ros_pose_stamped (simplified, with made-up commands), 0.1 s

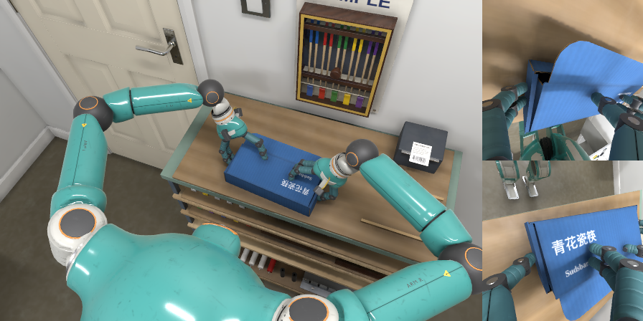R 449 -120 921, -2 49 -87, 19 86 47, 80, tips 0 -49 145, 12 48 147, -12 48 146. L 481 73 921, -14 -45 -88, 14 -89 43, 97, tips 0 53 146, 12 -60 146, -12 -63 145. Base. Camera -71 -233 1855, 48 29 -83, 39 -92 -9
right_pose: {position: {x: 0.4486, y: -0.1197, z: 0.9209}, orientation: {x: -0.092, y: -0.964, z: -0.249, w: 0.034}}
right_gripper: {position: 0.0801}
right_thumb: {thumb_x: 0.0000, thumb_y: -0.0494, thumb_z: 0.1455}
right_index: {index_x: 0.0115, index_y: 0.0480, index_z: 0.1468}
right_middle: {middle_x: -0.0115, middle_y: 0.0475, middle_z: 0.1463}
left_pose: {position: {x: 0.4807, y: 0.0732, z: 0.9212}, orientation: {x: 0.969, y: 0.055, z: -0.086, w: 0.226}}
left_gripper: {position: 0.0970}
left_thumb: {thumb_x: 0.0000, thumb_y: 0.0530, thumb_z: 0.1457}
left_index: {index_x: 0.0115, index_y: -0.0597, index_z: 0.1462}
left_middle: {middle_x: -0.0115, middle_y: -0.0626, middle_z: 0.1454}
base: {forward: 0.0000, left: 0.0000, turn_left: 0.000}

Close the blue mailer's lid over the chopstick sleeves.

right_pose: {position: {x: 0.4486, y: -0.1154, z: 0.9212}, orientation: {x: -0.094, y: -0.964, z: -0.245, w: 0.038}}
right_gripper: {position: 0.0655}
right_thumb: {thumb_x: 0.0000, thumb_y: -0.0388, thumb_z: 0.1455}
right_index: {index_x: 0.0115, index_y: 0.0479, index_z: 0.1469}
right_middle: {middle_x: -0.0115, middle_y: 0.0475, middle_z: 0.1461}
left_pose: {position: {x: 0.4852, y: 0.0755, z: 0.9228}, orientation: {x: 0.951, y: 0.123, z: -0.092, w: 0.268}}
left_gripper: {position: 0.0816}
left_thumb: {thumb_x: 0.0000, thumb_y: 0.0525, thumb_z: 0.1458}
left_index: {index_x: 0.0115, index_y: -0.0541, index_z: 0.1478}
left_middle: {middle_x: -0.0115, middle_y: -0.0524, middle_z: 0.1469}
